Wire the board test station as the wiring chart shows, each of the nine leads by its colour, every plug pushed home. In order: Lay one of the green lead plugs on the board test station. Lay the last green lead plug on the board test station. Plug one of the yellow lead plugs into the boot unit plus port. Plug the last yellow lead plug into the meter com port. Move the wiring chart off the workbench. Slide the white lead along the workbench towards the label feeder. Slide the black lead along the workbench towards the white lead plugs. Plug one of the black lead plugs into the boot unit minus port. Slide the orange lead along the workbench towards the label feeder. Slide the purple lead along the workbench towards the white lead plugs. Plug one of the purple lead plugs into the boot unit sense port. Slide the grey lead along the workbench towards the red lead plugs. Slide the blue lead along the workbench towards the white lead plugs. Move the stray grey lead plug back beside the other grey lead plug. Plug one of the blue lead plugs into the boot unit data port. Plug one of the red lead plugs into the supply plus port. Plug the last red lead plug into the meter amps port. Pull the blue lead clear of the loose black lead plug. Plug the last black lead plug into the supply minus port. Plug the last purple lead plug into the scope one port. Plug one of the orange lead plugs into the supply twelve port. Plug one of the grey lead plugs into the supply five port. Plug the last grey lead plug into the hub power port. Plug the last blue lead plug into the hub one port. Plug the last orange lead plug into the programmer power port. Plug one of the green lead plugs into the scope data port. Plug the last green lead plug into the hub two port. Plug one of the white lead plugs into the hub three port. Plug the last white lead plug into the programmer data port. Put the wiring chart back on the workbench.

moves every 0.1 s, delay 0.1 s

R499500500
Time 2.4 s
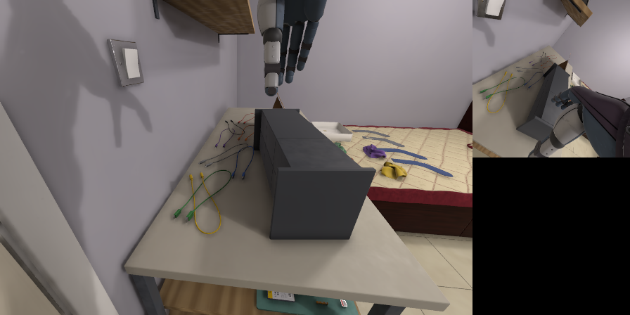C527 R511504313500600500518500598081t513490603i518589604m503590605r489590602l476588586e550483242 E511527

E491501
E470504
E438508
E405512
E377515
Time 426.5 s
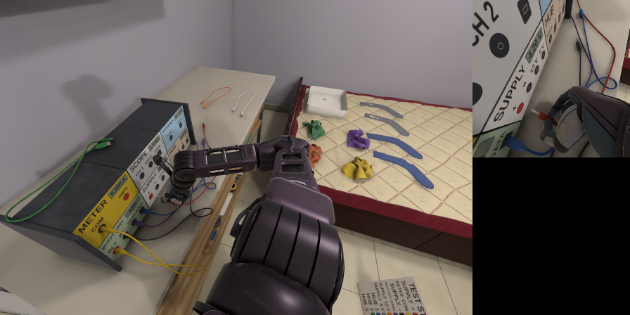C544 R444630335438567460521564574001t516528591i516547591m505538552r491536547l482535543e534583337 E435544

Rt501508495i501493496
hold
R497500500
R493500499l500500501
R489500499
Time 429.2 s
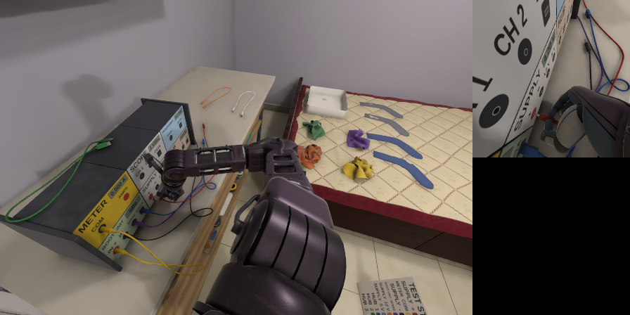C544 R438631337437567460522564574002t515528590i516547591m505538552r491537547l481536543e528585338 E435544

R497499500499501497500t501508496i502492495
R495498501498501495500
R493497501499502495500t501509495i502491494e487500502
R492498500500504498500t502511494i501489492e489499502
R491498500501505500500t503514493i501487491e492498502
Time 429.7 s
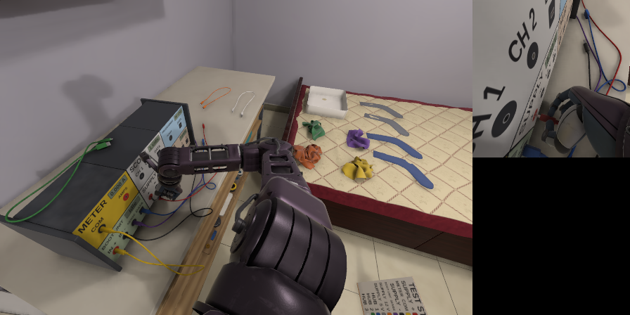C544 R436630337440570461527564572001t513529590i518547591m505538552r491537547l481536543e523585338 E435544

R492499500t504517491i501484490e494499502
R492499500500502501500t504519489i503482487e494498502
R490499500i504482487e493500501
R490499500e492499501
R491498500i504480485
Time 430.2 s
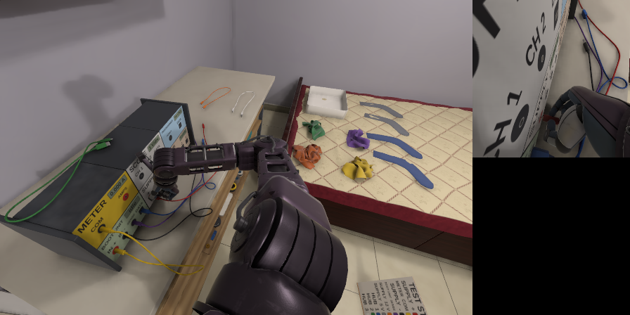C544 R433630337438569464530564571000t511531589i515548593m505538552r491537547l481536543e521584339 E435544

hold
hold
hold
hold
R497499499t506516491i504480486m500500501l500499500
R500499498t505510495i502487491m500499503r500500501l500500501e503493503
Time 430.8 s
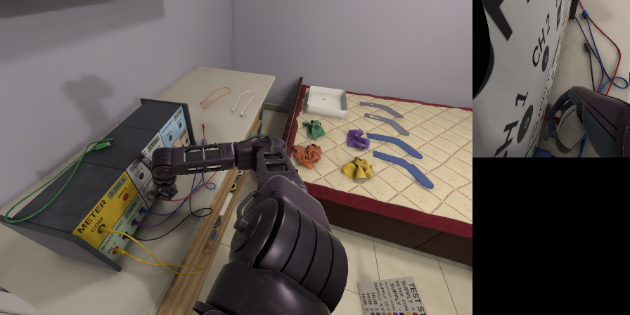C544 R433630337438569464530564571000t511531589i515548593m505538552r491537547l481536543e520584339 E435544

Rt504500500i500499497m500500505r500499504l501498503
R501499498t503494502i499506499m500499506r500498508l501498504
R502499498500499500500t503493502i498507499m500500505r500498506
R506500497i498506499m500500504r500499504e506492502
R508500498500499500500t500497500i499502500m500499504l500500501
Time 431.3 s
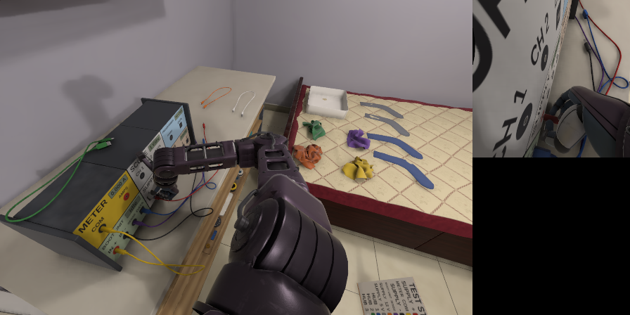C544 R434630337438569463529564571006t514527590i515553592m505537559r492534553l482533547e522582340 E435544

R509500498500499500500m500500502r500500501l500500501
R509501497500498500500t499500499m500500501l500500501
R508501497i500499500l500500501
R505500498l500500501
Rl501500501
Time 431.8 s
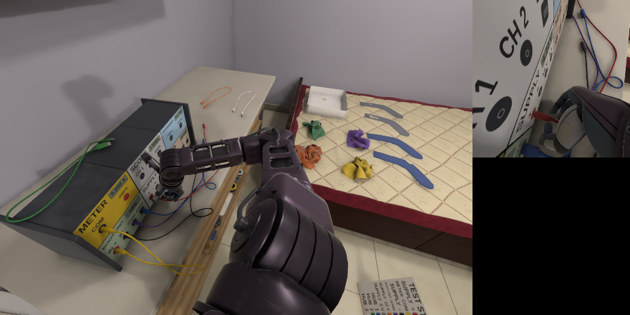C544 R438630336438569462527564572009t514524590i514555592m505537562r492534555l482533548e526578341 E435544

Rl501500501
hold
Rl500500501
Rt501504501i501495500
R499501500
Rt500504500i500495500
Ri501495500
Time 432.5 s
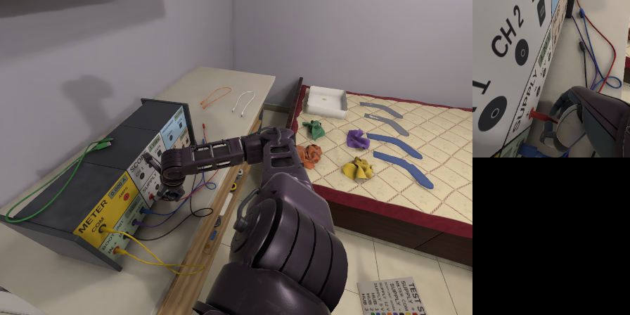C544 R439631336438569462528564572004t515527591i515551592m505537562r492534555l482533550e526578341 E435544

Ri501495500
Rt500497500i501495500
Rt500498500i500497499
Rt501505498i501495497
Rt501513494i502489492m500500497r500500498l500500498
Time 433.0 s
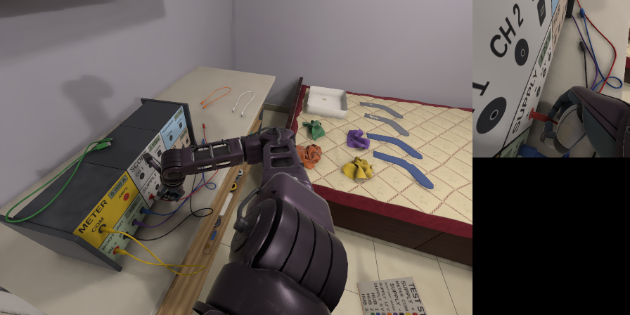C544 R439631336438569462528564572001t515527590i516545592m505537562r492534555l482533550e526578341 E435544

Rt503520489i504483487l501500498
Rr500500498
Rt503520488i504482486m500500497r500500498l501501498
Rr500500498
Rm500500497r500500498l500500498
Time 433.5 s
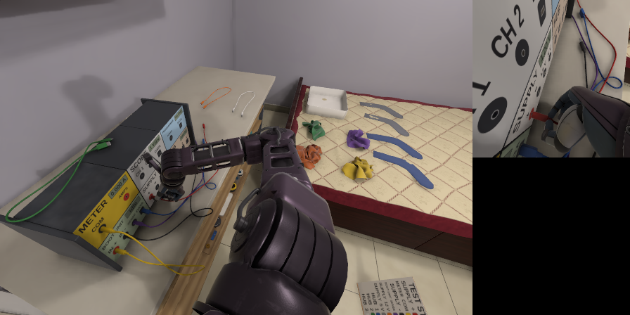C544 R439631336438569462527564572000t514529591i515546593m505537557r492534552l483534547e526578341 E435544

R499499499500502498500m500500498r500500498l500500498
R497498499500503496500
R495498500500503497500m500500498r500500498l500500498
R493499500
R492499500m500500498r500501498l500501498
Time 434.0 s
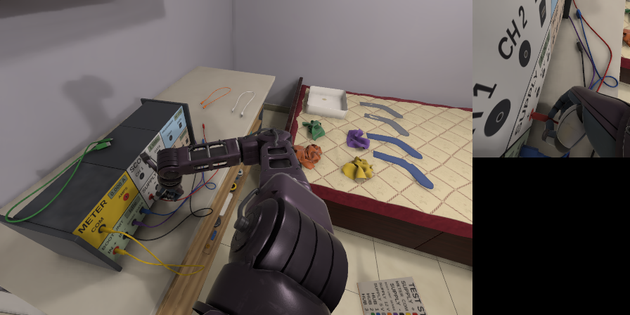C544 R438630337440571464532563571000t513529590i515546593m505537555r492534550l482534544e524580341 E435544

R490499501
R490499501
R489499501t504520488i505480485m500501499r500501499e493500501
Re494499501
hold
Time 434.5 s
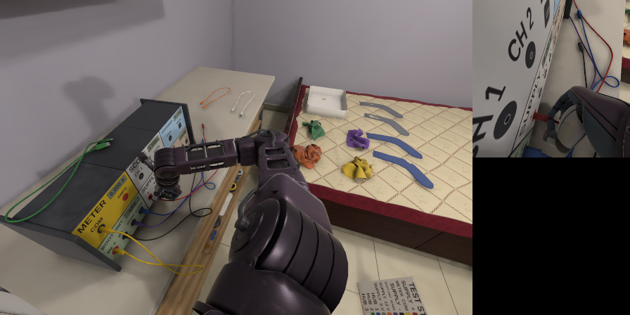C544 R436630337440571464533563571000t511530590i515547594m505538553r492535548l482535543e521581341 E435544

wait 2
R495499500t503510495i502488493
R498499499t500500499i500499500
R499499499t499498500i499502500
Rt499496500i498504500
Rt500490501i498511499m500499502r500500501l500500501
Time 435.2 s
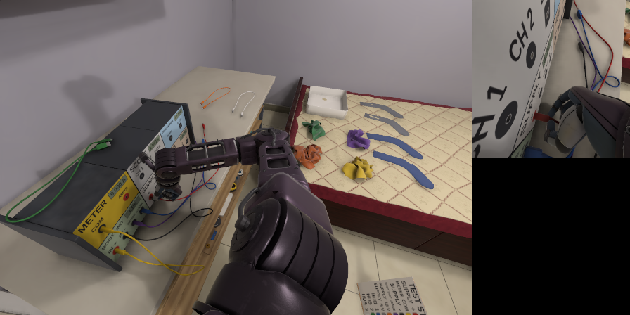C544 R437630337439571464532563571000t511530590i516548594m505538553r492536547l482535543e522579341 E435544

Rt502494501i499510498m500500505r500499504l501498502
Rt503497500i499506498m500500505r500499503l500498504
Ri500500499m500500505r500499505l500499503
Rt502500500m500499504r500499504l500500502
R501500500i500498500m500499504r500499504l500501503
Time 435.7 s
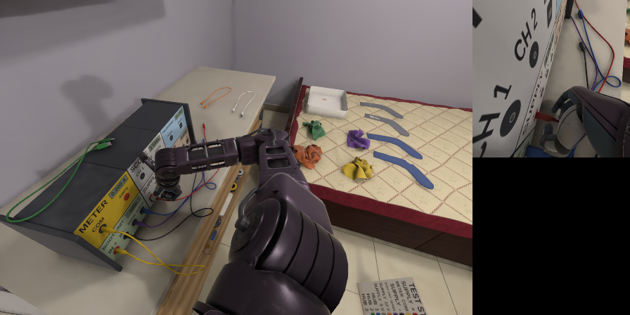C544 R437630337439571464532563571012t513523590i514558592m505538558r492535551l482533546e523580341 E435544

hold
Rm500500502l500500501
Rl500499502
hold
hold
R514489503t500496500i500504500
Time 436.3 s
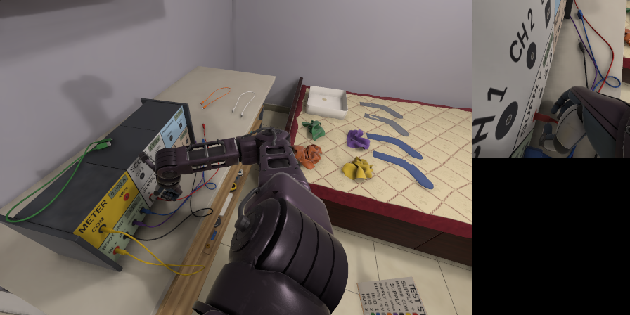C544 R437630337440571464532563571011t514523591i514556592m505537562r492534555l482533550e523579341 E435544

R529479507
R540477506
R543484500
R544491494
R542496491
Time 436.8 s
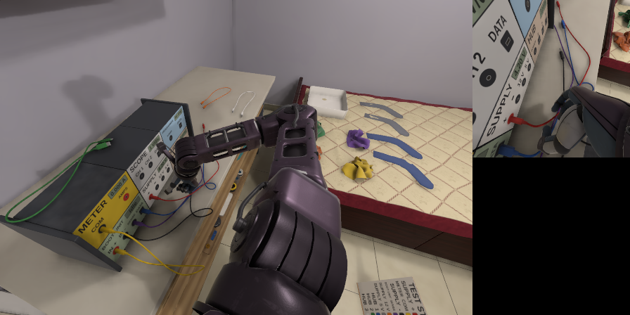C544 R453623339439571464532563571017t514519591i514560592m505537562r492534555l482533550e535564342 E435544

R528498493
hold
hold
R499501500
hold
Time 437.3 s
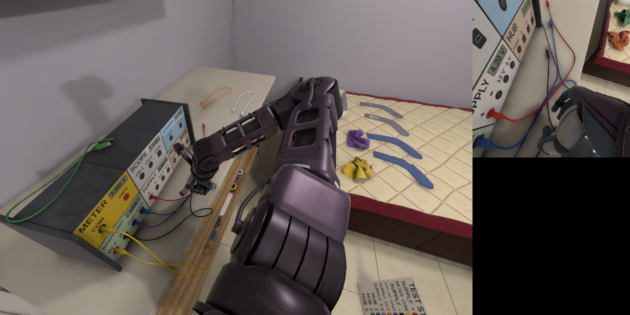C544 R462622337439571464532563571017t514519591i514560592m505537562r492534555l482533550e542548341 E435544

hold
hold
R499500498
hold
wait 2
B500497502
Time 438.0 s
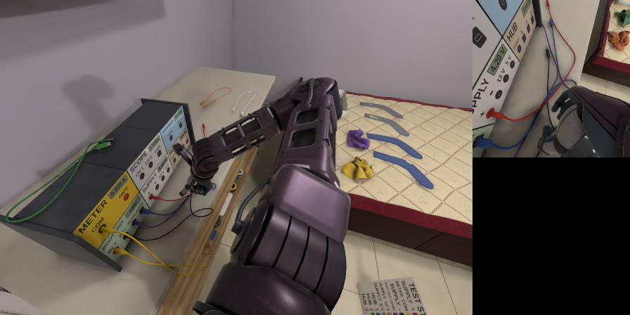C544 R462622337440571464532563571017t514519591i514560592m505537562r492534555l482533550e541548341 E435544

B500489506
R499500500 B501478512
B501467518
B502458524
B502451528
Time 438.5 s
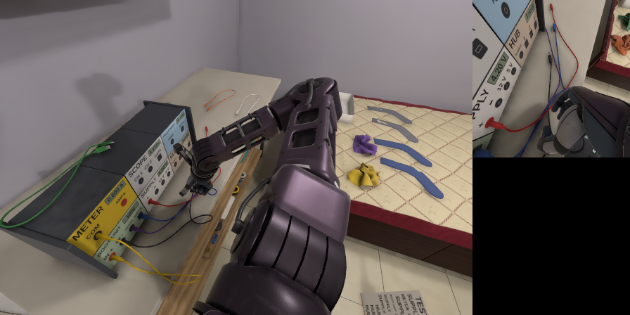C544 R462622337440571464532563571017t514519591i514560592m505537562r492534555l482533550e542548339 E435545

B503447530
B503446531
B503448530
B502451528
B502459523
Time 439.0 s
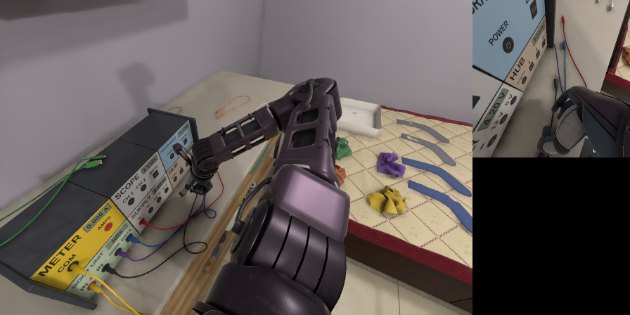C544 R462622336440571464532563571017t514519591i514560592m505537562r492534555l482533550e541549340 E435544

B501468518
B501479512
B500491506
hold
hold
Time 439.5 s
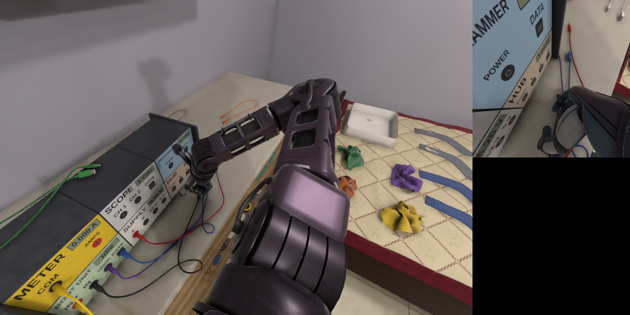C545 R461622336440571464532563571017t514519591i514560592m505537562r492534555l482533550e541549340 E435544

hold
hold
hold
hold
hold
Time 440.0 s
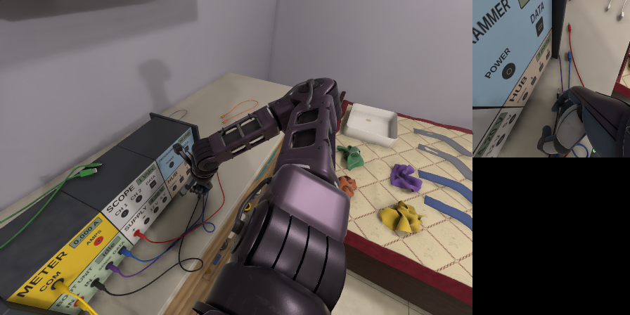C544 R462622336440571464532563571017t514519591i514560592m505537562r492534555l482533550e541549341 E435544

R506492518504502499500
R512485537509505498500
R516480549512507498500
R516480548513508497500
R516482549514508496500
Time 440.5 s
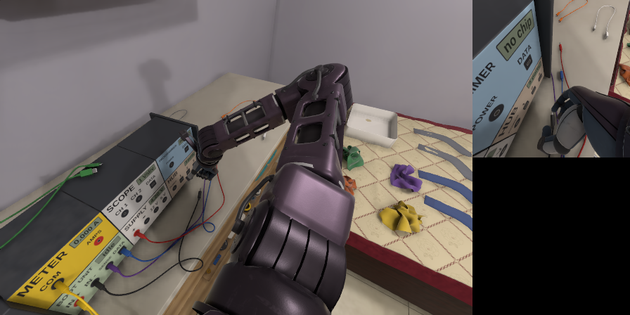C544 R466617351439576476538554575017t514519591i514560592m505537562r492534555l482533550e543541339 E435544

R516485550515509496500
R517491551516509495500
R517496550515510494500
R517502551515510494500
R516507551515510494500
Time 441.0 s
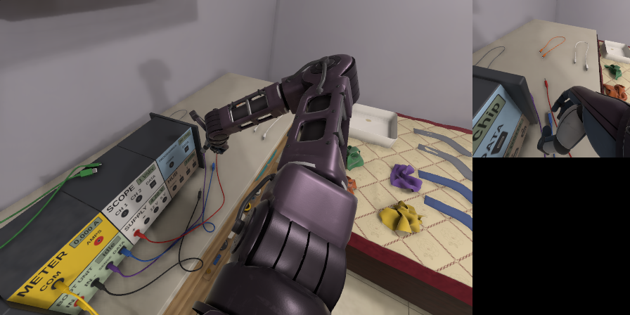C544 R475612377444583505553531579017t514519591i514560592m505537562r492534555l482533550e544537338 E435544

R516513550515510493500
R516518548514510493500
R515523546512510493500
R514528542511509493500
R509534527508507495500
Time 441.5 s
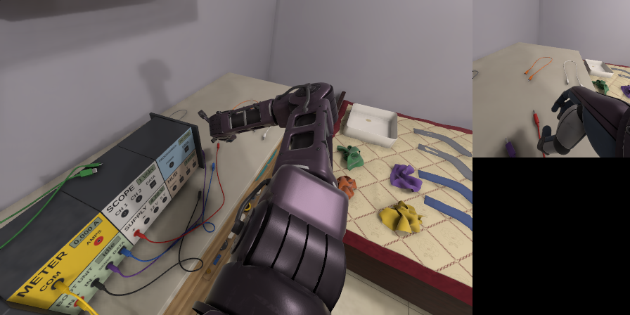C544 R483620402456585531568508573017t514519591i514560592m505537562r492534555l482533550e540551341 E435544

R504536512506504496500
R500525501
hold
R500502498
hold
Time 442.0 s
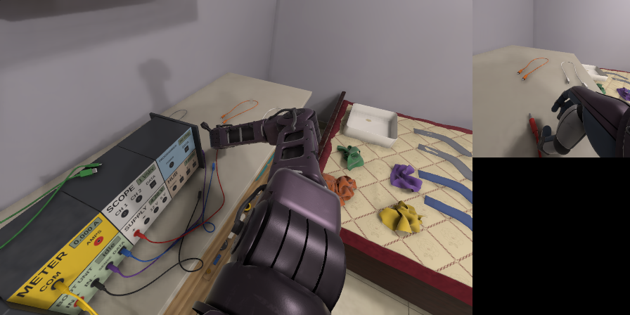C544 R485631408462584539571500570017t514519591i514560592m505537562r492534555l482533550e536566341 E435544

hold
R491505507t500502499i500497499
R483511513t500508498i501492497m500500498r500500499l501500498
R482515513t500503499i500497499m500500499r499500500l501500500
R489516508t500509498i501492497m500500498r500501499l500500498
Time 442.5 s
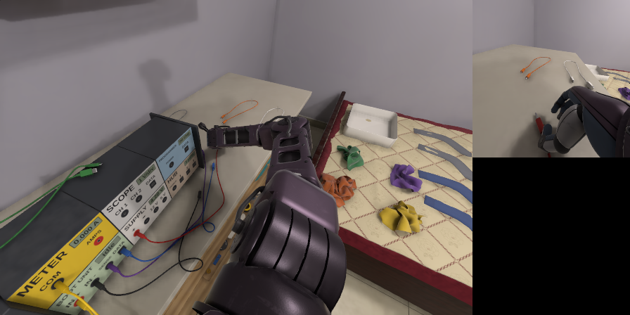C544 R481634411462584538571500570010t514523589i515555590m505537561r492534555l482533550e533571341 E435544

R495514503t500499500i500499500m500500501r500500501l500500501
R498512500t500506499i501493498m500500499r500500499l500501499
R499507499t500496502i499504503m500500502r500500501l500500501
Ri499504502
Ri499506503
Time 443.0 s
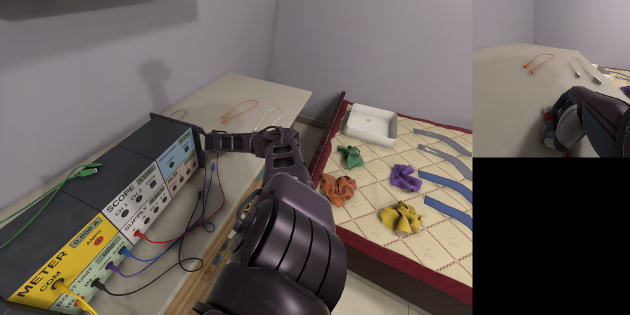C544 R480640413462584539571500570006t514526590i515552590m505537562r492534555l482533549e529578340 E435544

hold
Ri500501500
hold
Ri500499500
R500498499
hold
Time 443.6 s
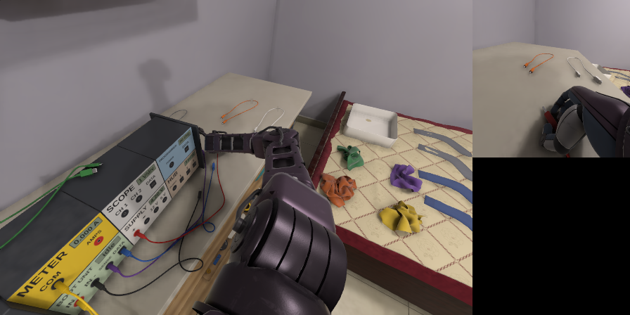C544 R480640413462584539571500570011t514523591i514556592m505537563r492534555l482533550e528578340 E435544

R500498499
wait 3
Rt500505500i500495500
hold
Ri501495500
Ri501495500
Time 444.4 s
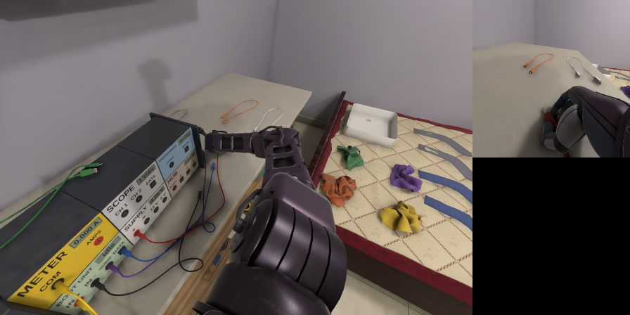C544 R480640413462584539571500570006t514526591i515552592m505537563r492534555l482533550e529578340 E435544

Ri501495500
Rt500497500i500494500
Rt501504497i501495496m500500499r500500499l500500499
Rt502510495i502492494m500500497r500500497l501500498
Rt501509496i501495496
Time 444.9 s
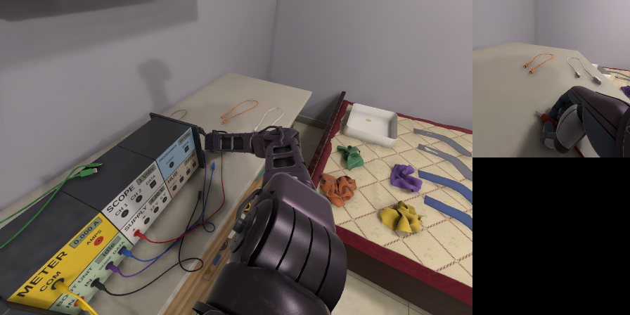C544 R480640413462584539571500570002t514527590i516546591m505537562r492534555l482533550e529578340 E435544

Rt501509496i501493497m500500497l501501498
Rt501509496m500500497r500500498l501500498
Ri501492496r500500498
Rt501509496m500500497r500500498l500500498
R502496499
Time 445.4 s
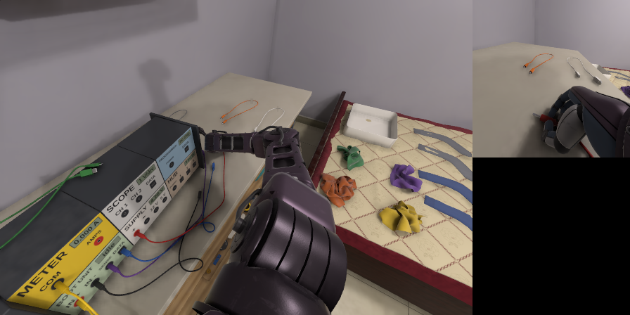C544 R480640413462584539571500570001t514528590i516547592m505537558r492534552l483533547e529578340 E435544

R511481498499499502500m500500497r500500498l500500498
R520464494497497503500
R520455484495493505500t502511495i502491495m500500498r500500498l500501498
R515455472493491506500t502512494i502489494m500501498
R507459462491489507500t502514492i502487492r499501499
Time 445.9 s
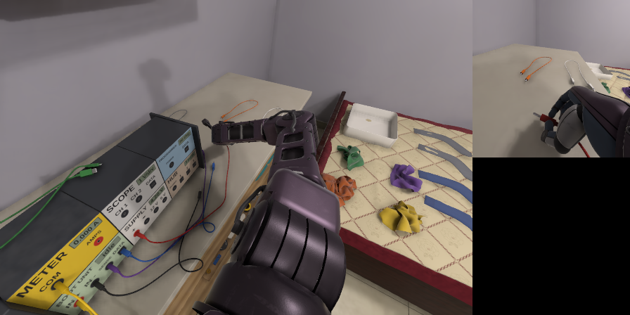C544 R485629410457584535568505573001t514528590i516547592m505537554r492534549l482533544e537563341 E435544

R502464457490489507500t502515491i502486490l500501499
R495469454489488508500t503517490i502484488r500501499
R489473453488488508500t503519488i503482486r500501499
R482477453487487507500r500501499
R477481454487487507500
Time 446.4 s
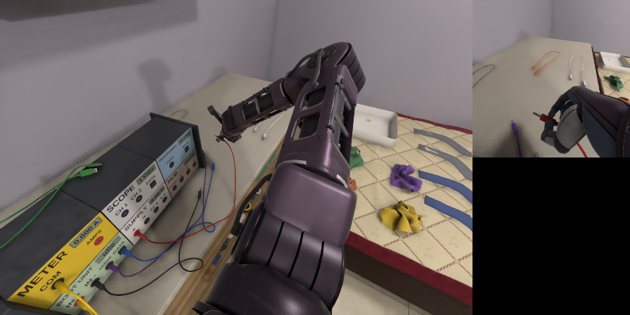C544 R484611388441580510550526582001t514528591i516547592m505538553r492535547l482535543e543528336 E435544

R472484454487487506500i504483487r500501500
R470487455487487506500
R468488455487487505500
R467489456487487505500
R466490455487488504500
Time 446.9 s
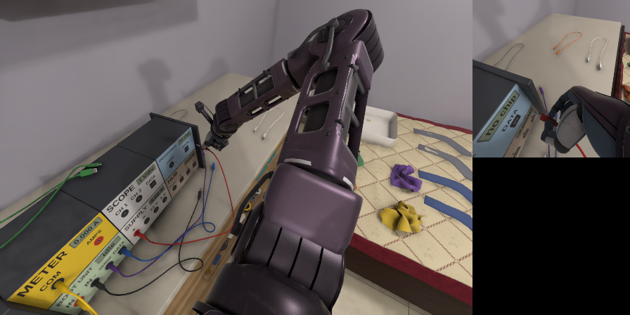C544 R472604368435574484531546583001t514528591i515547592m505538553r492536547l482535543e542521333 E435544

R466490456488489504500
R466490456489489503500
R469491459490490502500
R479494471
R491497487497498501500
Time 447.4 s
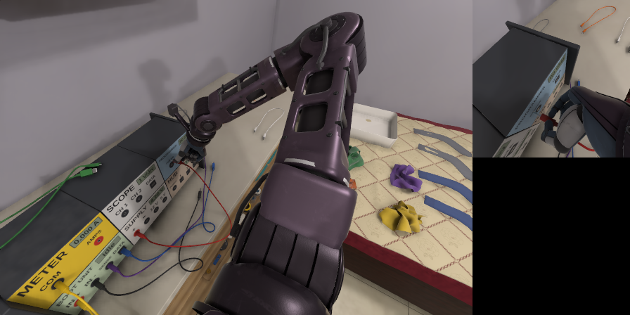C544 R455599344437565457513563577001t514528591i515547592m505538553r492536547l482535543e538524337 E435544

hold
hold
hold
B500504499
B502515494
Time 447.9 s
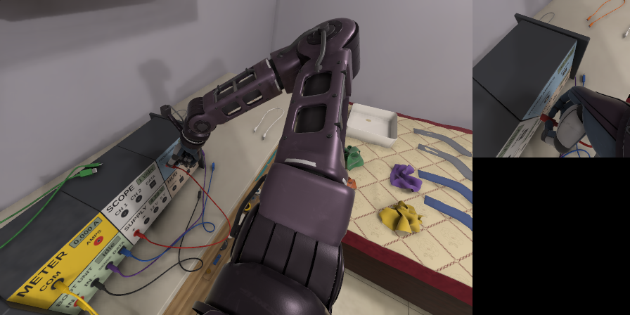C544 R454599343437564456512564576001t514528591i515547592m505538553r492536547l482535543e538524336 E435544

Rt503517489i504484489 B504530487
Rt502513492i503488492r500501499 B506544481
Rt502509495i502492495m500500499 B507554477
B507558476
B507557476
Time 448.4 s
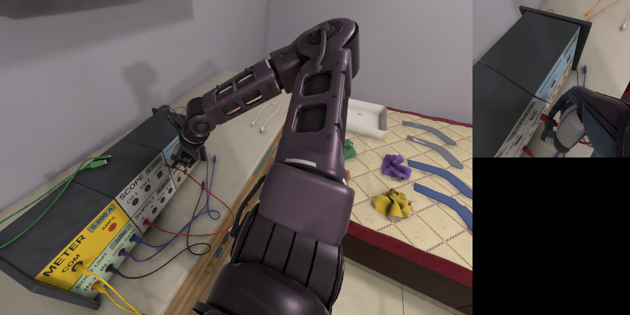C544 R454598342437564456512564576001t515528591i516547592m505538552r492537547l482535543e537524334 E435544

Rt501509495 B506549479
B505539483
B503525489
B502512495
B500511495
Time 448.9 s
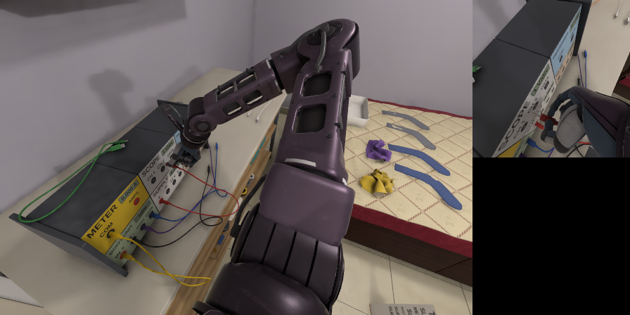C544 R454598344437564456512564576001t515528590i517547592m505538552r492537547l482535543e539525338 E435545

B500523490
B500539483
B500551478
B500558476
B500557476
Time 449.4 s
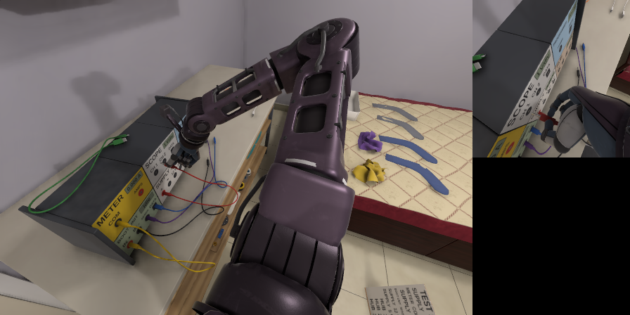C545 R453598342437564456512564576001t515528590i517547592m505538552r492537547l482535543e538524336 E435544

B501552477
B501542481
B500528488
hold
hold
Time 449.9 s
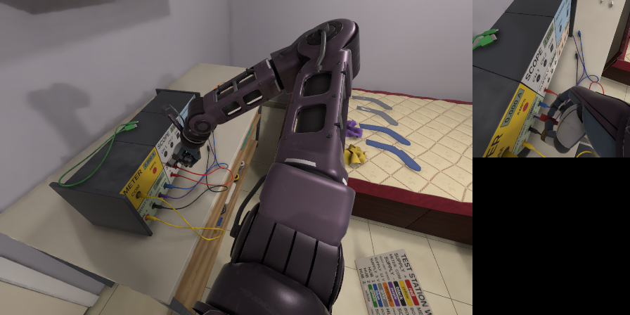C544 R454598344437564456512564576001t515528590i517547592m505538552r492537547l482535543e539525338 E435545

hold
Rt502509496i500491494m500500501
hold
hold
hold
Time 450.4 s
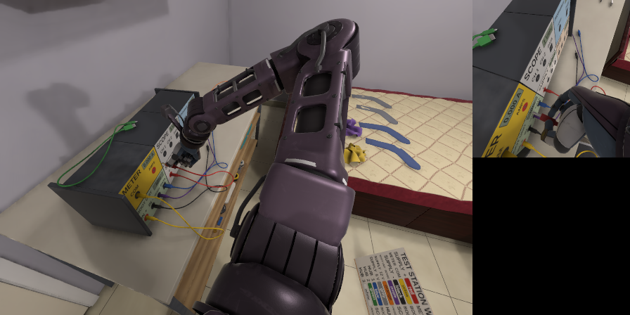C544 R454598343437564456512564576002t515528591i516547592m505538553r492537547l482535543e538525337 E435544

hold
hold
hold
hold
R495510501
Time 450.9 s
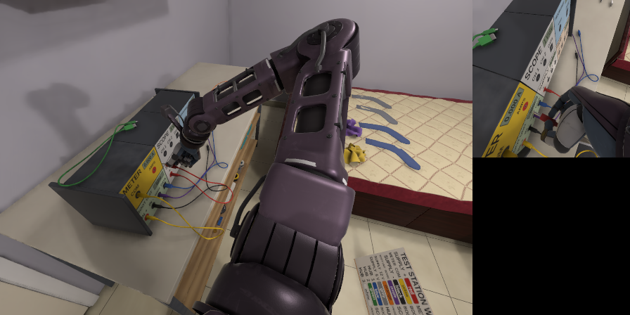C544 R454599343437564456512564576002t515528591i516547592m505538553r492537547l482535543e538525337 E435544

R490519502
R487523503
R488518502500501500500
R493510501
R497504499
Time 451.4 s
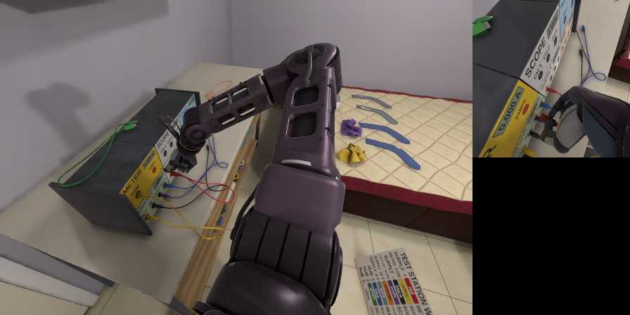C544 R450607344437564456512565575002t515528591i516547592m505538553r492537547l482535543e536536341 E435544

hold
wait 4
R499500499
hold
hold
hold
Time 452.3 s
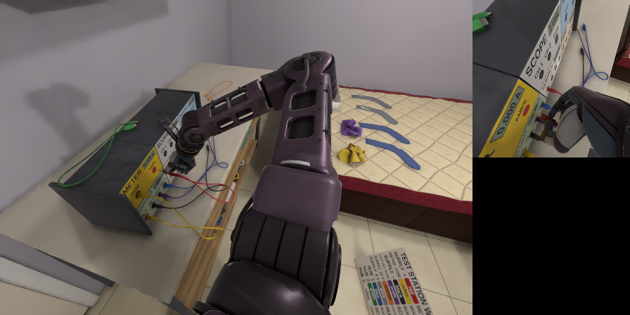C544 R449607344437564456512564576002t515528591i516547592m505538553r492537547l482535543e535537341 E435544

R498500499
R495500499
R494500499
R493500499
R494500499
R494500499
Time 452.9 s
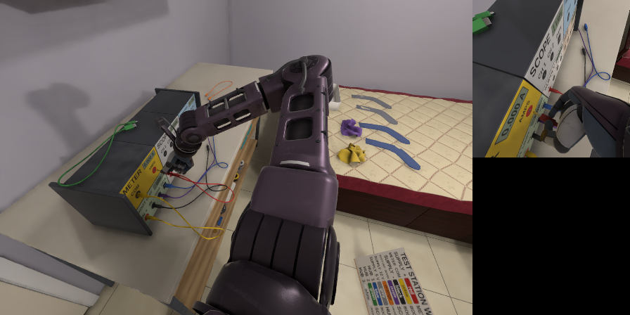C544 R447607344437564456512564576002t515528591i516547592m505538553r492537547l482535543e534539342 E435544

R495499500
R496500500
R496500500
R496500501500501499500
R497499502
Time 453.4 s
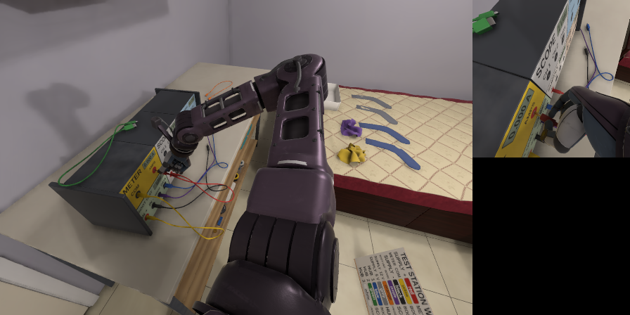C544 R445607345437564456512564576002t515528591i516547592m505538553r492537547l482535543e532538343 E435544

Rt502510495
R498499500500500499500t502512494i502489493
Rt503514492i503487491
Rt503516491i503486490
Rt503518489i503484488
